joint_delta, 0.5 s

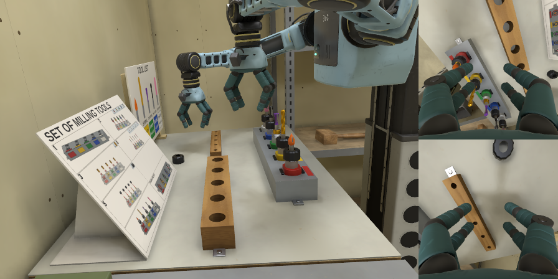R joints 70 41 -74 89 75 -92 66, 515 -194 113, -2 0 -100, 94 -35 -1, 50, tips 18 -33 130, 19 33 131, -19 34 131, -19 -33 131. L joints 108 54 -97 133 103 -88 -129, 342 151 235, 0 -1 -100, 90 -44 1, 46, tips 18 31 131, 19 -31 131, -19 -31 130, -19 31 131. Torso joints 716. Base. Camera 406 880 376, 6 -95 -29, -100 -3 -9

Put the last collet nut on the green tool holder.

R519251440182477584114500t500500500i500500500m500500500r500500500 L500517498504497492487500t500500500i500500500m500500500r500500500 T501 B500500500
